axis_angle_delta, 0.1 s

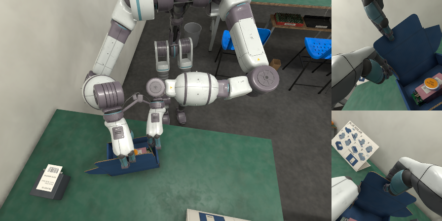R 703 -310 283, 21 1 -98, 98 5 21, 0, tips 21 50 152, 28 67 154, 5 67 154. L 635 -216 188, 38 -3 -92, -92 9 -38, 0, tips 21 -57 151, 36 -57 152, 6 -62 153. Base. Camera 897 -195 930, -50 6 -86, 15 99 -2

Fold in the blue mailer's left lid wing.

right position: 0.1 0.0 -0.5; rotation: 0.10 0.89 0.45 0.2; thumb: 0.4 2.7 -1.1; index: 0.1 -1.9 -0.8; middle: 0.1 -0.9 -0.5
left position: -0.1 -1.4 -0.2; rotation: -0.03 -0.93 0.36 5.6; thumb: 0.2 -1.2 -0.5; index: -0.6 0.5 -0.2; middle: -0.1 0.4 -0.2
base: 0.0 0.0 0.0
